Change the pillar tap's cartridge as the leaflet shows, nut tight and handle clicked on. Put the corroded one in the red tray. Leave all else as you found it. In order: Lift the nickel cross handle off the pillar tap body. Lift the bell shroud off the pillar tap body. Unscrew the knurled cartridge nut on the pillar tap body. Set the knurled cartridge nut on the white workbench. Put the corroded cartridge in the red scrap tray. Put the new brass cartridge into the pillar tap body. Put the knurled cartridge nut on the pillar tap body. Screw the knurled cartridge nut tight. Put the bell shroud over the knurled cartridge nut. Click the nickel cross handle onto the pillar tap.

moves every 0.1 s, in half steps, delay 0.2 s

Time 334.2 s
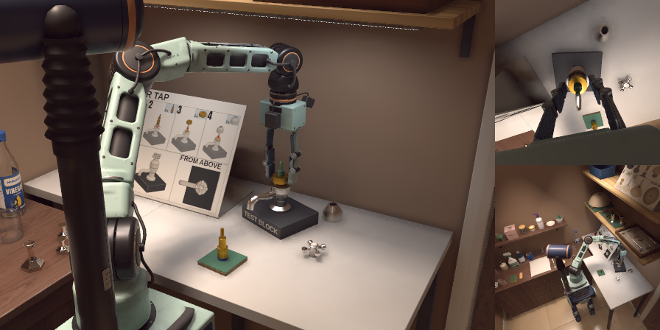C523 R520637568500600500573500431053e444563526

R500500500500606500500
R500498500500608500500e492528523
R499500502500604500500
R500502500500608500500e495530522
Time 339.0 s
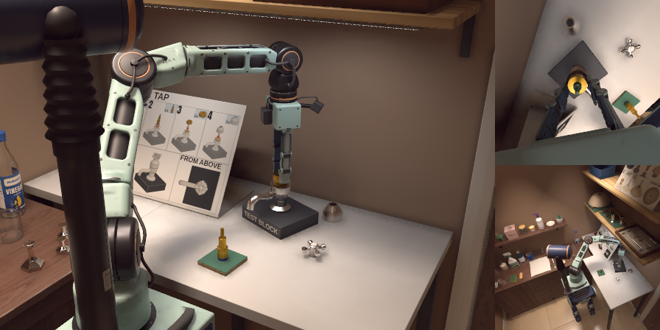C523 R521636568500600500523500403042e442567530

R500474500504500500500
R501468498511500501500
R500470496521500500500e488468473
R498474495531500499500e479460463
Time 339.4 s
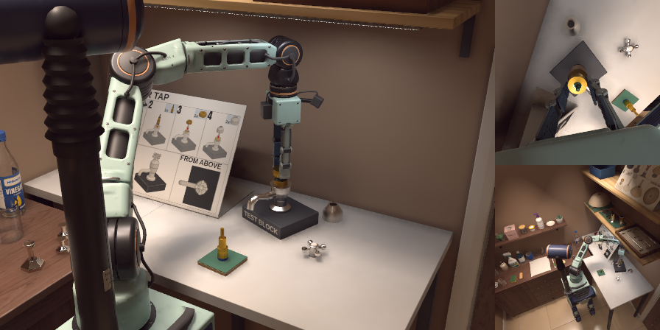C523 R521632568500600502523502403042e442566529

R498476495535500499500
R501476494535500499500
R501480494532500500500
R502482492528500499500
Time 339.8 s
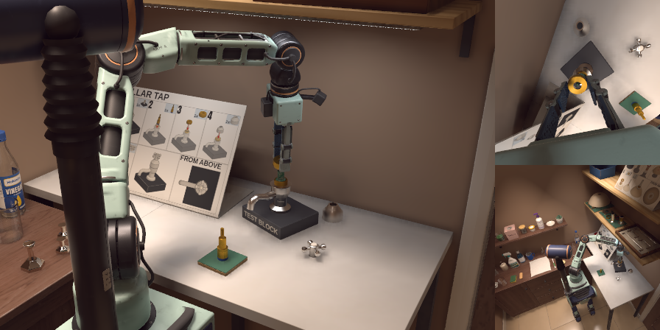C523 R520626567500597525523525406042e438557521

R511486476516500500500
R523492455
R540500440
R558508429e544500499
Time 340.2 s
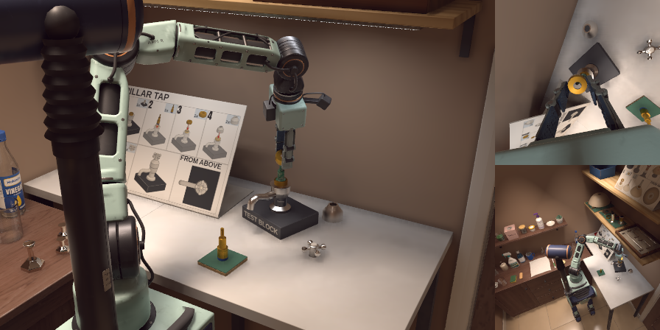C523 R522623563500591541523540411042e438549510

R573524440e560514515
R578544459496500500500e571528528
R577564477485500498500e570548546
R567578491473500499500e560564561
